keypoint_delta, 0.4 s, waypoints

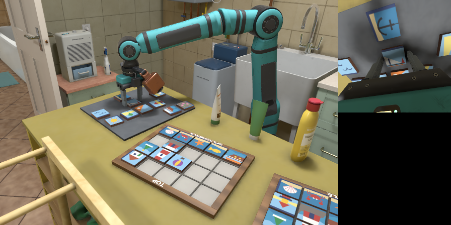R -153 482 1008, 0 100 0, 75 0 66, 66. Camera 507, 0 47 88, 100 -1 0

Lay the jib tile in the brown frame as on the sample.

R500500499515501514485501488
